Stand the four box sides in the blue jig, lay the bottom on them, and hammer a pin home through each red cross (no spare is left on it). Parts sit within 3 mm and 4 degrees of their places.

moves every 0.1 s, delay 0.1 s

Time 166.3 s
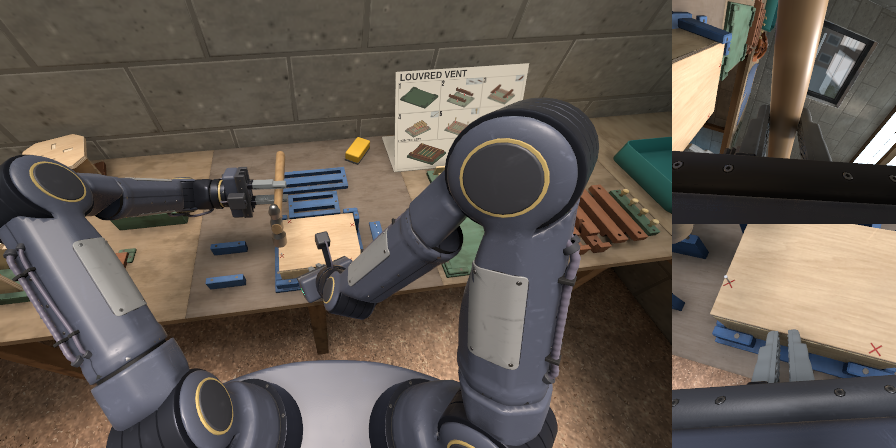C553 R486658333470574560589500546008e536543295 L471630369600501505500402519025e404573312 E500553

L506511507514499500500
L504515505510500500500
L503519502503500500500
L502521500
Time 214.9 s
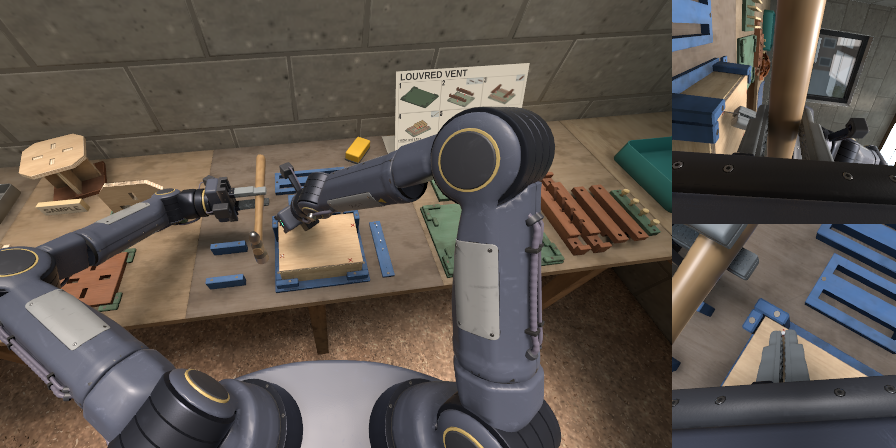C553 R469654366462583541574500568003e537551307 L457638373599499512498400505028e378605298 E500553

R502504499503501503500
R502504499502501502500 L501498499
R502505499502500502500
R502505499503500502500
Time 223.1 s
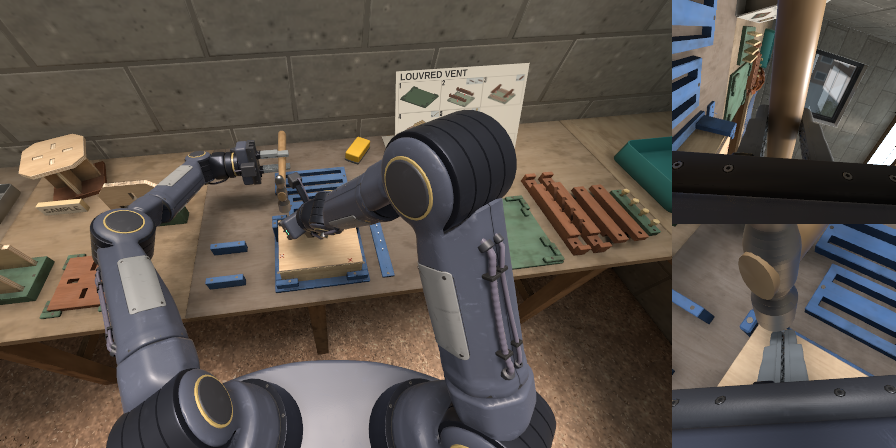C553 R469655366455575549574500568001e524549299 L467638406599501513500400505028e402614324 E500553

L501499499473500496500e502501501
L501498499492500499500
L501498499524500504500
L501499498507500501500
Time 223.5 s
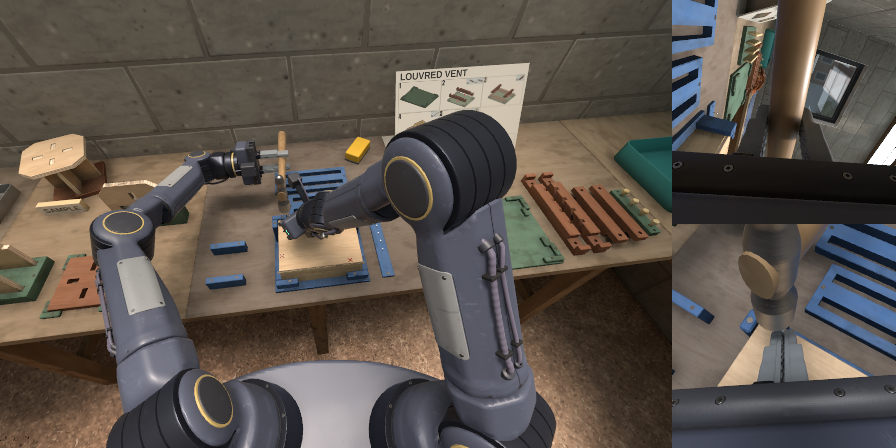C553 R469655366455575549574500568001e524549299 L467638406599501513501400504028e402615324 E500553

L501498498472500496500
L501498499491500498500
L501498499524500503500
L501499499507500501500
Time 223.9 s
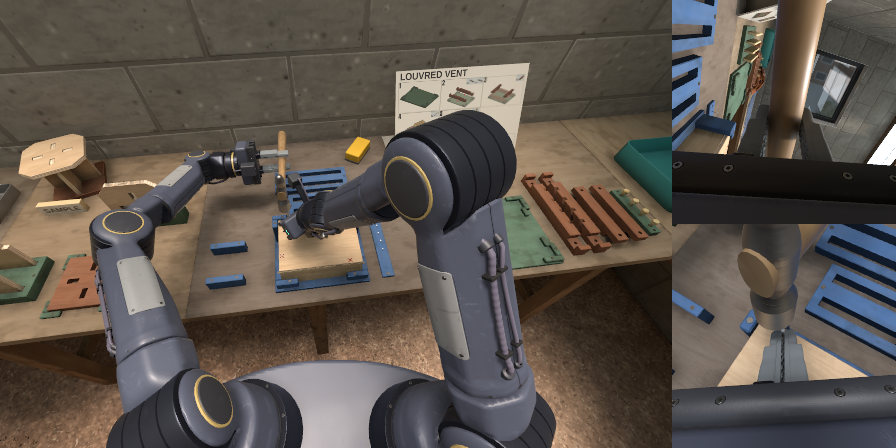C553 R469655366455575549574500568001e524549299 L467639406599501513500400505028e402615324 E500553

L501498499473500496500
L501498499491500499500
L501498499524500504500
L501498498507500501500
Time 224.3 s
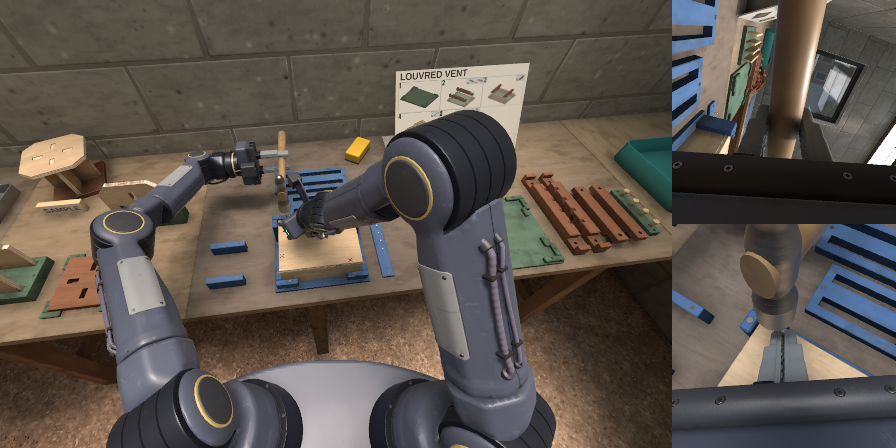C553 R469655366455575549574500568001e524549299 L467638406599501513501400505028e402614324 E500553

L501498498473500496500
L501498499491500499500
L502498499524500503500
L501499499506500500500
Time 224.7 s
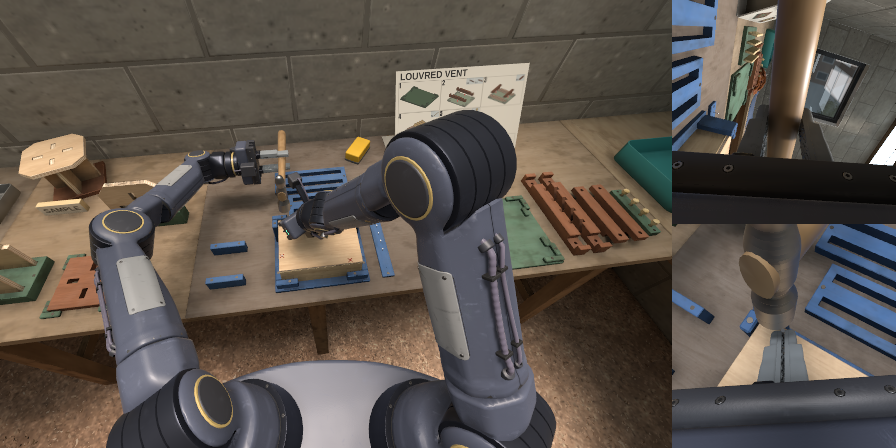C553 R469655366455575549574500568001e524549299 L467638406599501513501400505028e402614324 E500553

L501499498469500495500
L501498499467500496500
hold
hold
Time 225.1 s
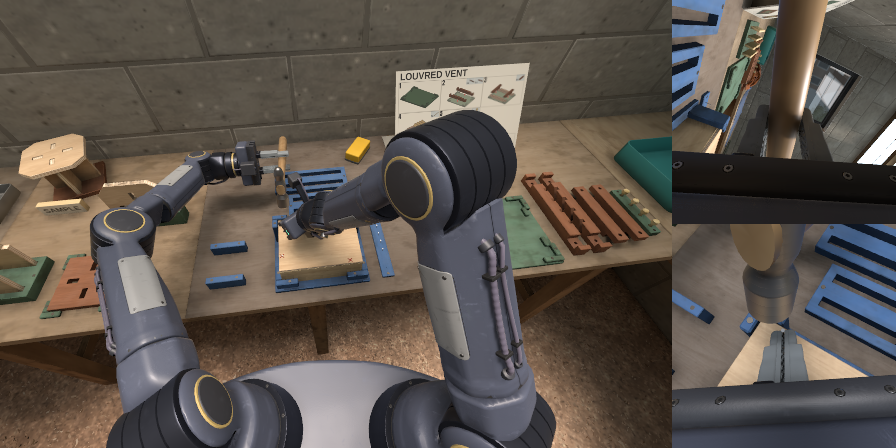C553 R469655366455575549574500568001e524549299 L467638406599501513497406535028e403613324 E500553

hold
L493498497
L483498495
L471498486500500500500
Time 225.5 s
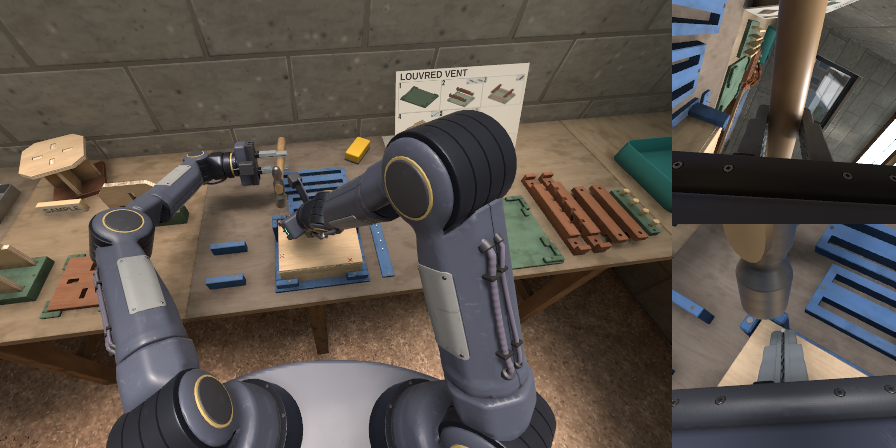C553 R469655366455575549574500568001e524549299 L464638405599501513497406534028e401613323 E500553

L467497476503500500500
L478497462508500500500e463491468
L495498450512500501500e460486461
L505498445514501502500
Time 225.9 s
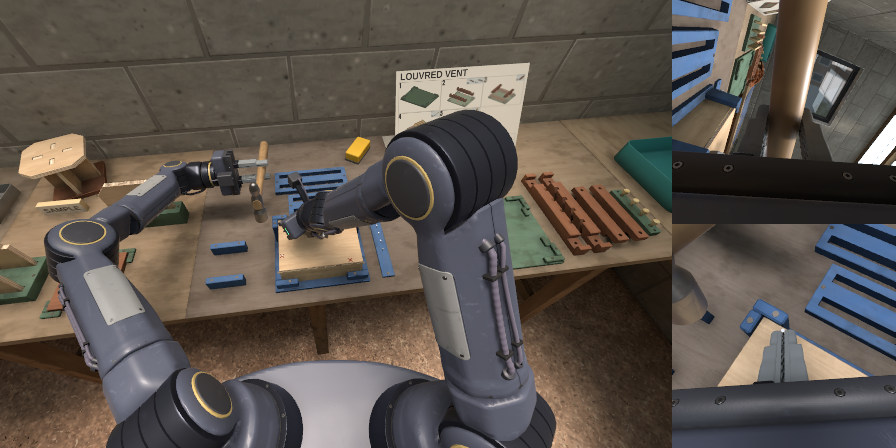C553 R469655366455575549574500568001e524549299 L455638391599501514497403522028e387608311 E500553

R502503498 L508498447514501502500
L507498459510501501500
L505498472506501500500
L503498486
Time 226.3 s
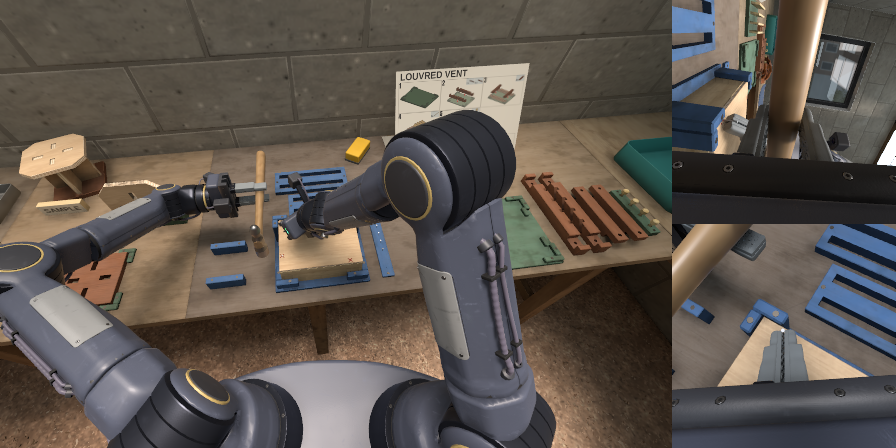C553 R469655367455575549574500568001e524549299 L457638374599500513500400505028e378604299 E500553

hold
hold
hold
hold
L500499506497500500500
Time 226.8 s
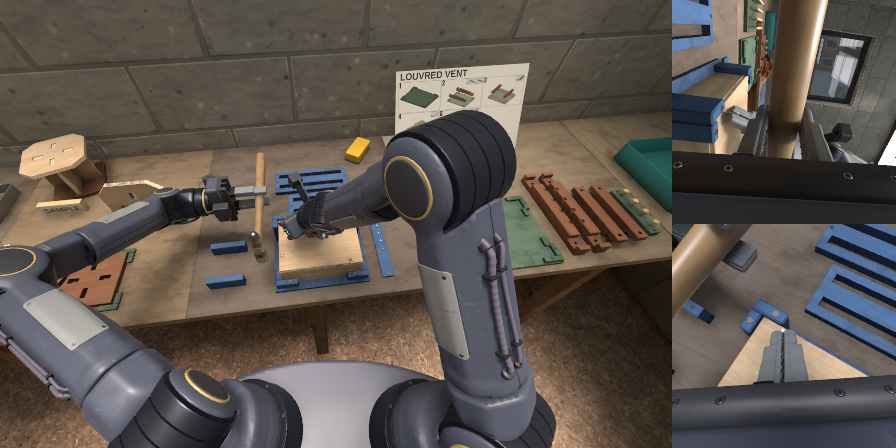C553 R469655366455575549574500568001e524549299 L457638373599500513500400504028e378604298 E500553

L499499515494500500500
L497498528490500499500
L496498539487499498500
L496498547485499498500
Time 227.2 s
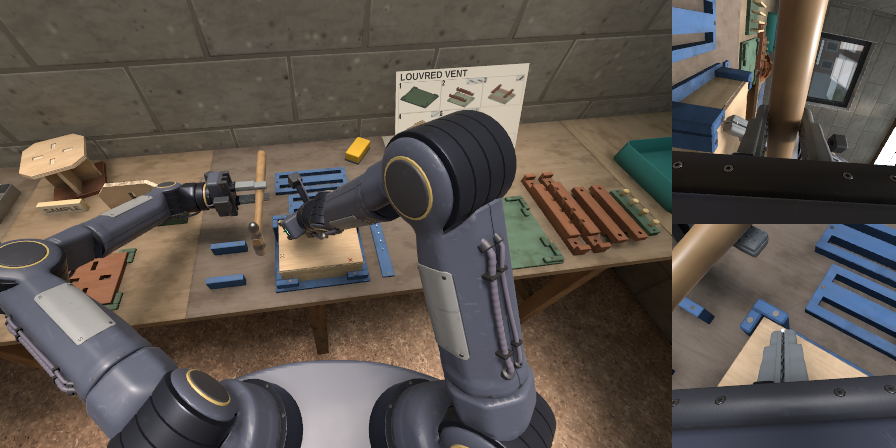C553 R469655367455575549574500568001e524549299 L455638382599501512499401513028e383606307 E500553

L497499547485499498500
L504498543486499498500
L514498533489499498500
L523499522493500499500
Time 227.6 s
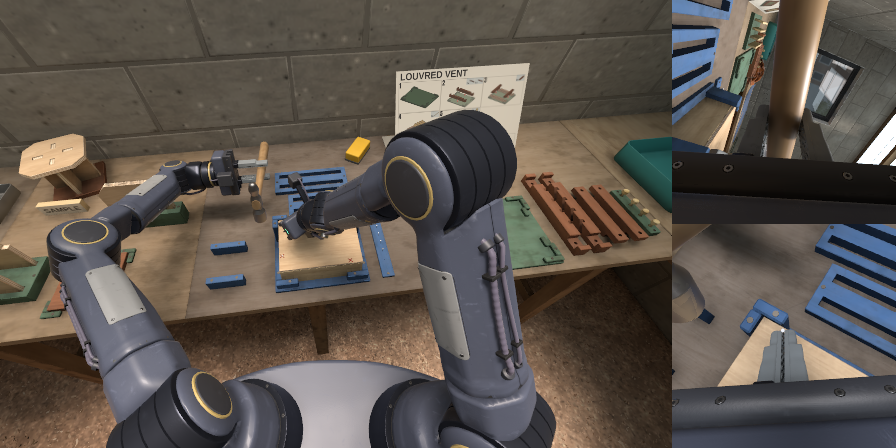C553 R469655366455575549574500568001e524549299 L456638400599501513496405532028e397612320 E500553

L528499513
L525499506
L520498502
L511499500
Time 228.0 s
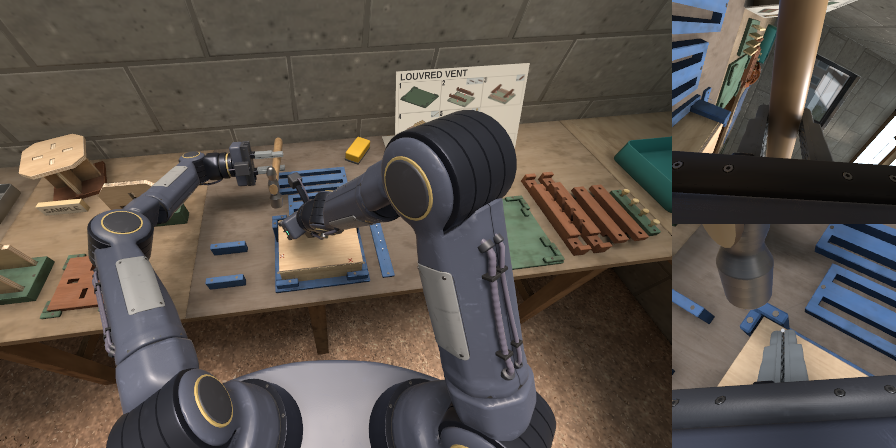C553 R469655366455575549574500568001e524549299 L465639406599501513496406535028e402613324 E500553

L505498499
hold
hold
L500498499523499503500
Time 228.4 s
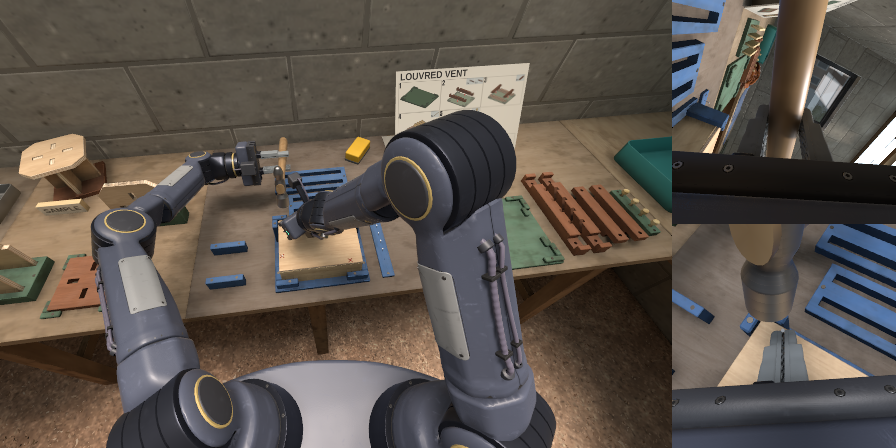C553 R469655366455575549574500568001e524549299 L467639406599501512496406535028e403613324 E500553

L500498499539499506500
L500498498508500501500
L501497498473500496500
L501498499491500499500
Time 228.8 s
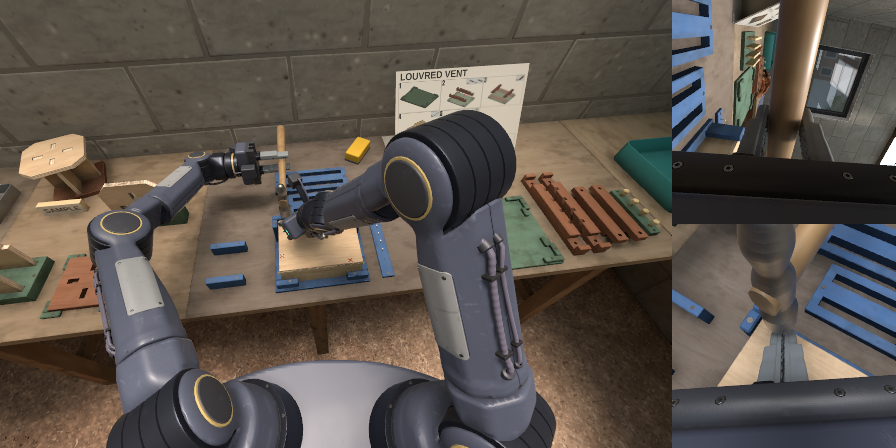C553 R469655366455575549574500568001e524549299 L467638406599501513498403522028e402613324 E500553

L501498499524500504500
L501499498507500501500
L501498498474500496500
L501498499491500498500
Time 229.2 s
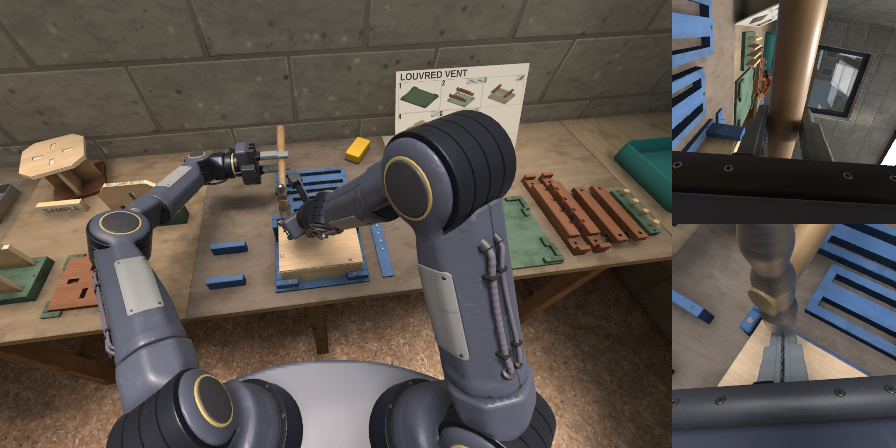C553 R469655366455575549574500568001e524549299 L467638406599501513498402522028e402613324 E500553

L501498499523500503500
L501499498507500501500
L501498498473500496500e501501501
L501498499491500498500
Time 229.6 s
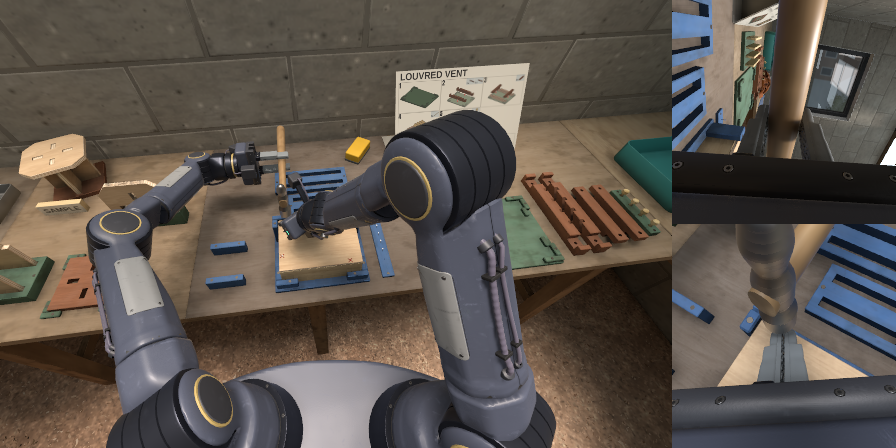C553 R469655366455575549574500568001e524549299 L467638405599501513498402522028e402613323 E500553

L501499499523500503500
L501499499507500501500
L501498499474500496500
L501497499492500499500
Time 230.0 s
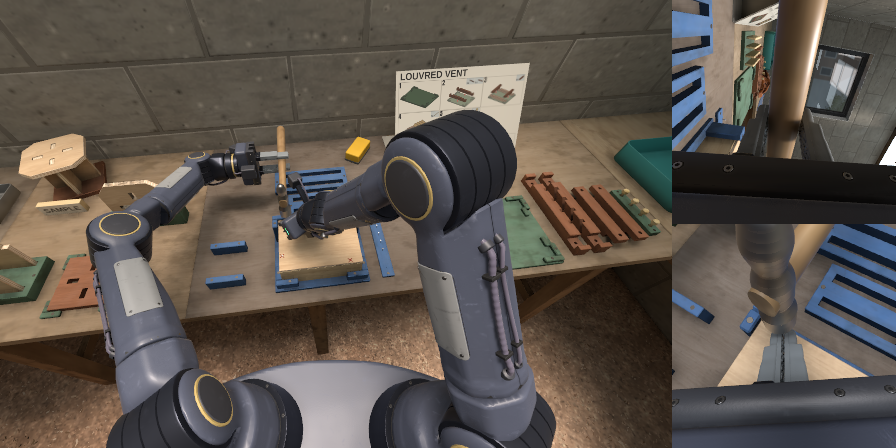C553 R469655366455575549574500568001e524549299 L467638406599500513498402521028e402614323 E500553

L501498498523500504500
L501499498506500501500
L501499499472499496500
L502498499491500498500
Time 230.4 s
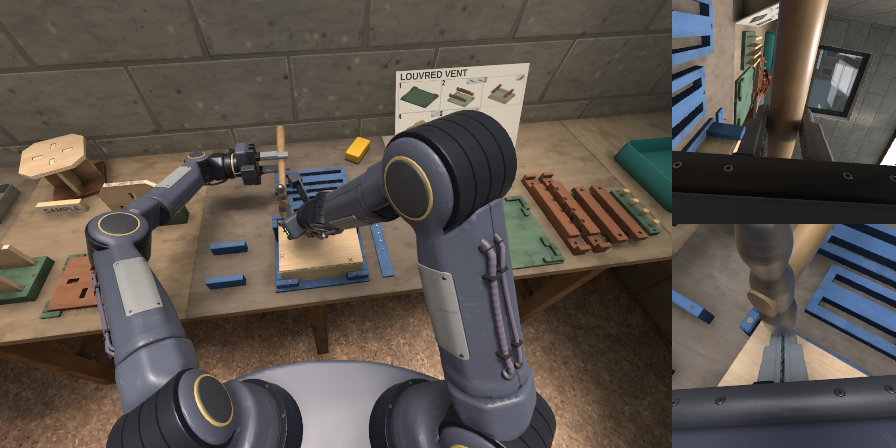C553 R469655366455575549574500568001e524549299 L467638405599501514498403522028e401613323 E500553

L501498499524500503500
L500499499506500501500
L501498499470500496500
L502497498467500495500
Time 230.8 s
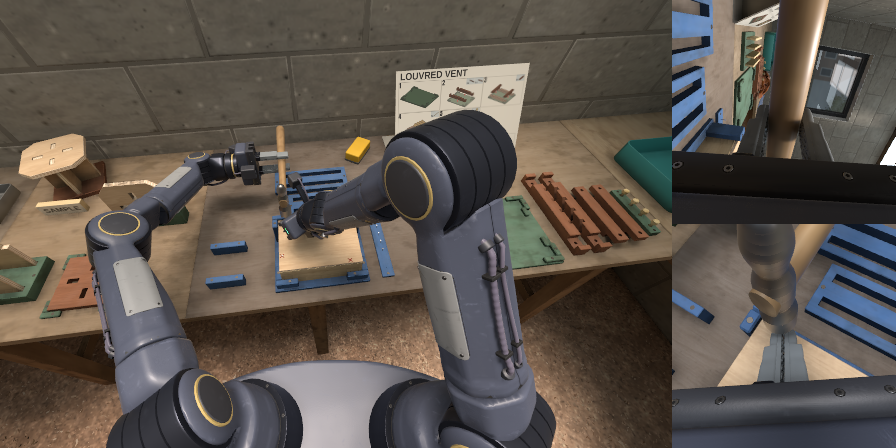C553 R469655366455575549574500568001e524549299 L467638405599501513498403524028e402613323 E500553

hold
hold
hold
R501499499500500500500
hold
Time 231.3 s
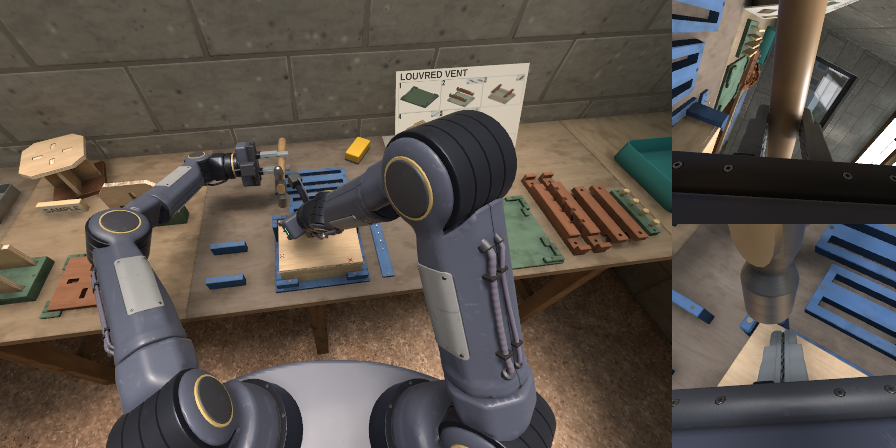C553 R469655366455575549574500568001e524549299 L467638405599501514496406535028e402612323 E500553

L501498499
hold
R501499499500500500512
hold
hold
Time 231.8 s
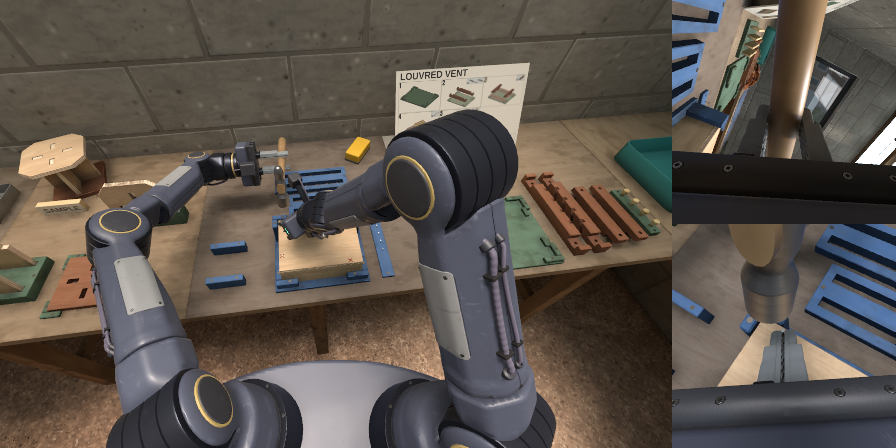C553 R469655366455575548574500568001e524549299 L467638405599501513496406535028e402612323 E500553

hold
hold
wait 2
R503498496 L502498495
R506496493500500499500 L504497492499501500500
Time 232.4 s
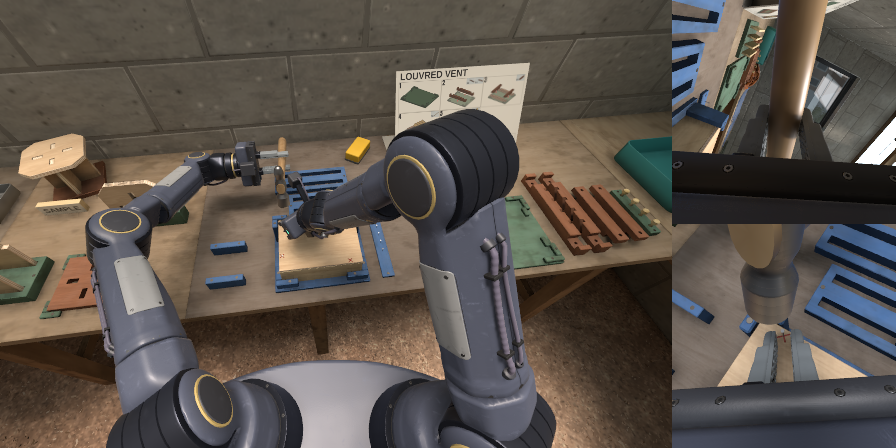C553 R469655366455575549574500568013e524548299 L467638405599501513496406535028e401612323 E500553

R508493491 L506494492
R509490491 L507492494
R513490492 L505493497
R518492494 L503496498
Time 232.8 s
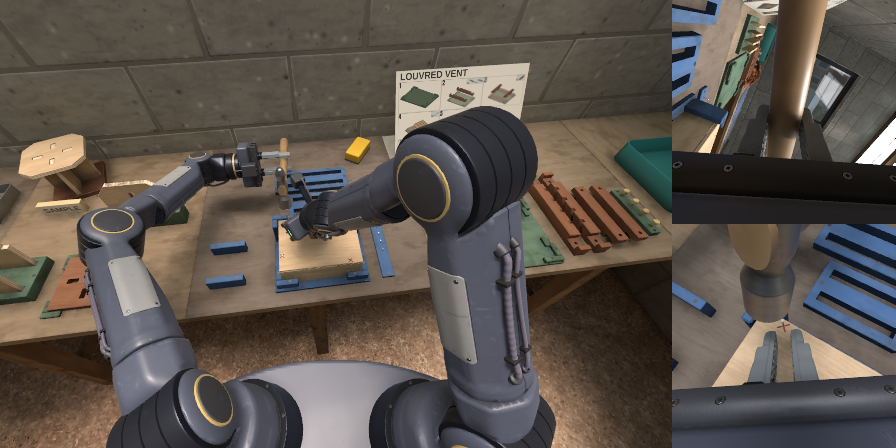C553 R472652363456576549574500568013e528545296 L469637403599501513496406534028e400610322 E500553

R522496501500497501500
R523500508501492502500
R522503512501490502500
R517503511501490502500
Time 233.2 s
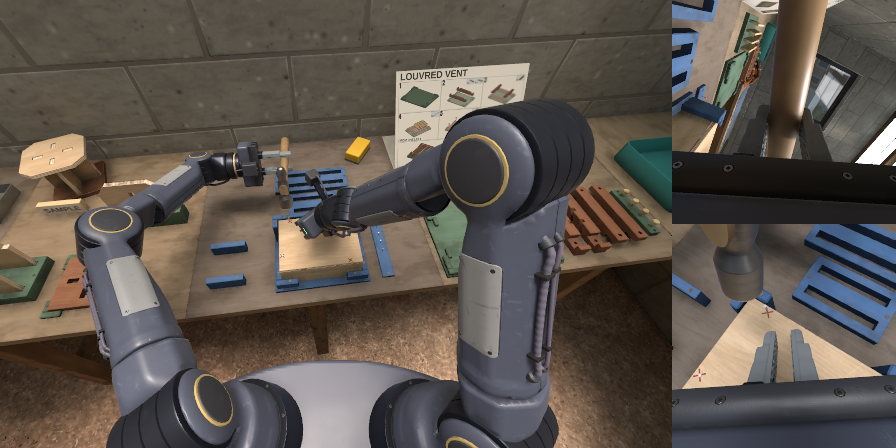C553 R481651365452575546569500573013e546547303 L469636403599501513496406534028e400610322 E500553

R515501511502491502500
R515501511502492502500
R514500510502493503500
R513500509501493503500
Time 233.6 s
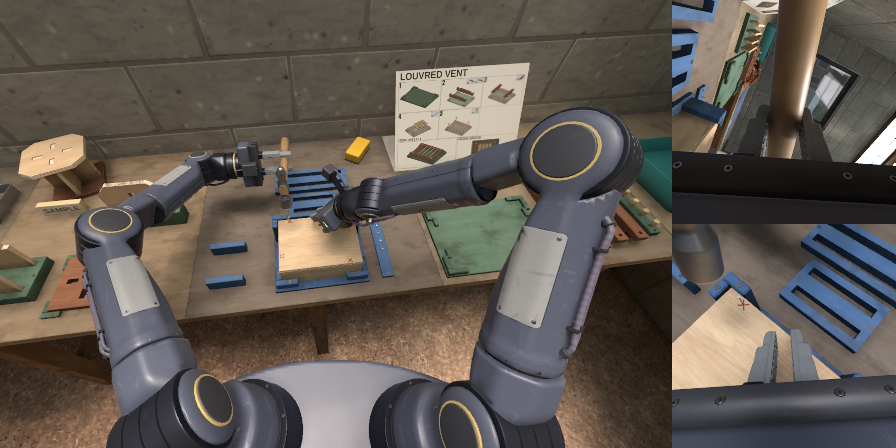C553 R487652370445573541559500581013e574562313 L469636403599501513496406534028e400610322 E500553

R510500506501494502500
R506500504
R501499500
hold
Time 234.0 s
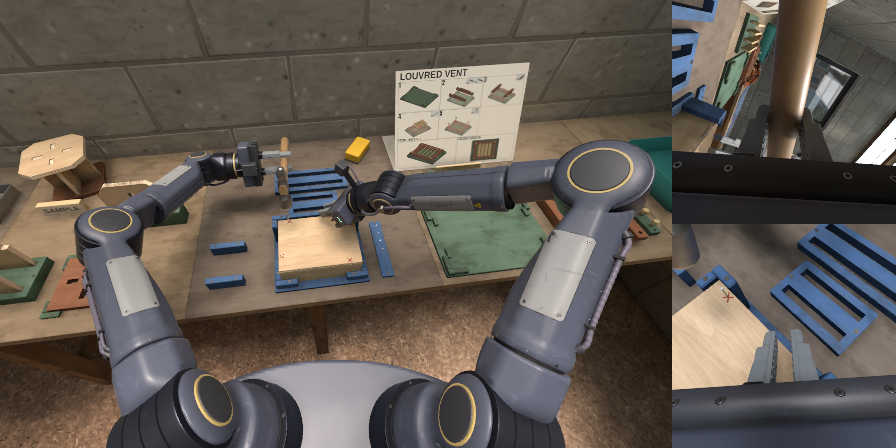C553 R491652372440571538554500584013e584571315 L469636403599501513497406534028e399610322 E500553

hold
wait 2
R499499498
hold
hold
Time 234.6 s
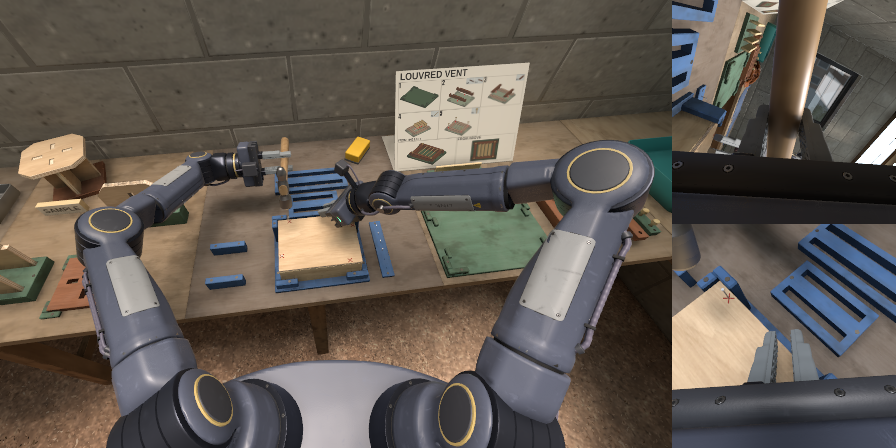C553 R490652372440571538554500584013e583571315 L469636403599501513496406534028e400610322 E500553

hold
L500502500
L499505501502500500500
L499504501523500503500
L500500500537500505500
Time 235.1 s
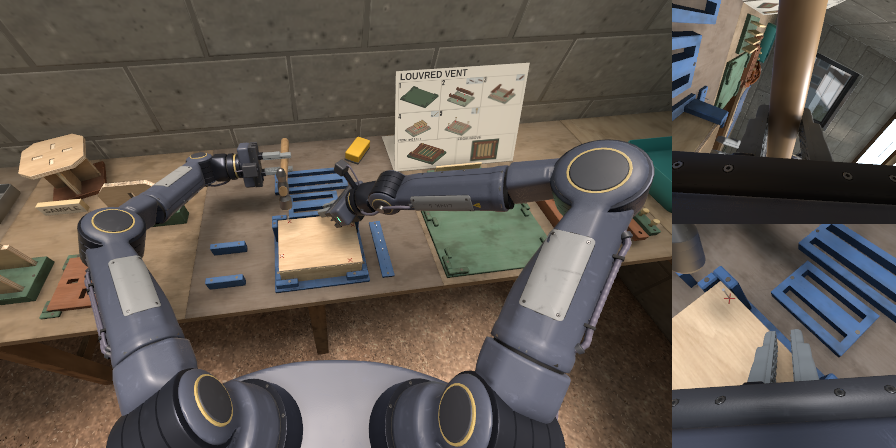C553 R490652372440571538554500584013e583571315 L469638403599501513497404529028e400612322 E500553

L500499499507500501500
L501498498472500496500
L501498499491500498500
L501498499524500503500
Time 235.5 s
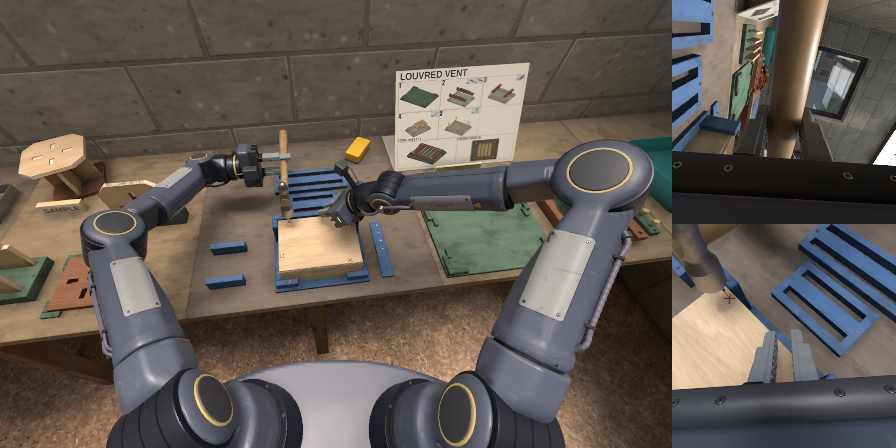C553 R490652372440571538554500584013e583571315 L469638403599501513497403526028e400612322 E500553

R500500499 L500499499507500501500
L500498498473500496500
L501498498491500499500
L501498498524500503500
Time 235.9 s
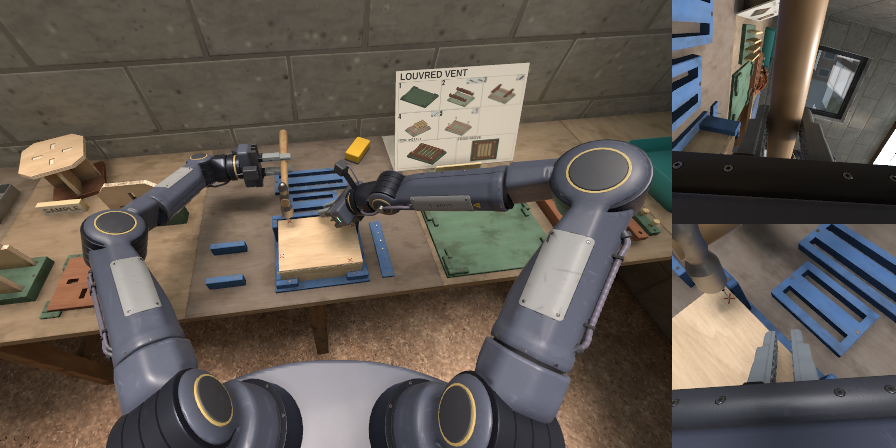C553 R490652372440571538554500584013e583571315 L469638403599501513497403525028e400612322 E500553

L500498499507500501500
L500499499473500496500
L501498499491500498500
L501498498523500503500
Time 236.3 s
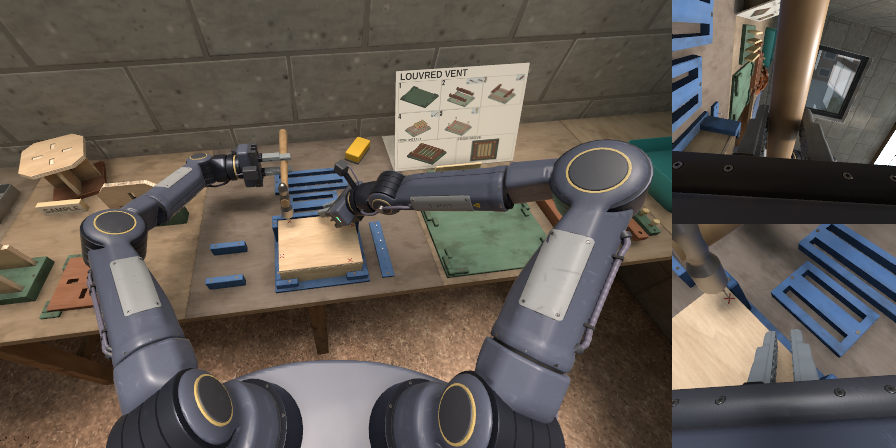C553 R490652372440571538554500584013e583571315 L469638403599501512498403525028e400612322 E500553

L500499498507500501500
L500498499474500496500
L501498499492500499500
L501498499524500503500
